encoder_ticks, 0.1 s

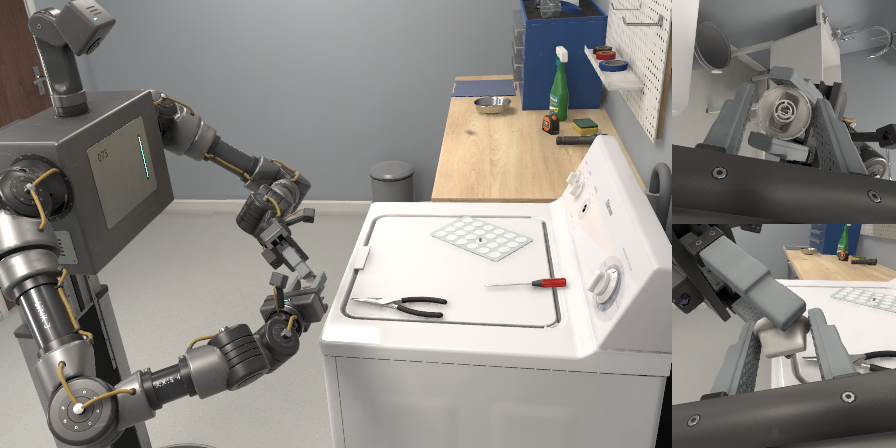R joints 36 36 -41 96 -41 29 -152, 521 -70 132, 8 100 2, 96 -8 27, 39. L joints 48 21 -73 120 -6 -57 -62, 521 -70 137, 68 -65 -34, -15 -58 80, 48. Torso joints 800. Camera 855 -1113 775, -23 87 -43, 97 21 -9
2456,2456,1579,3146,1582,2383,323,39,2593,2283,1221,3419,1976,1394,1337,48,800

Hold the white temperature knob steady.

2455,2456,1580,3147,1582,2382,324,29,2593,2283,1221,3419,1976,1393,1338,56,800
